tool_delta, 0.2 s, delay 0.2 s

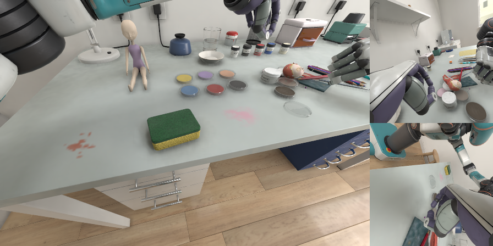R 395 172 314, -21 86 47, -89 2 -45, 0, tips 17 36 104, 19 60 104, 6 36 87, -9 32 78, -19 32 71. L 227 83 395, 54 84 -2, -57 34 -75, 0, tips 17 -40 104, 20 -52 101, 7 -34 78, -8 -30 71, -17 -31 63. Camera 209, 0 73 68, 100 0 0

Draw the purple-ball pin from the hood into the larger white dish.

R488501521501500500500t500502500i501494499m500500500r500500500l501501500 L500500500t501498499i500502499m500500500r500500499l500500500
